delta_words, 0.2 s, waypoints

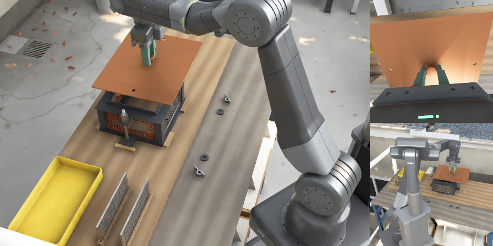R -107 843 1039, 0 100 0, 31 0 95, 27. Camera 1894, -1 73 68, 100 1 0

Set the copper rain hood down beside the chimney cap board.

R right 28 up 4 away 46 tipaway 0 close 27
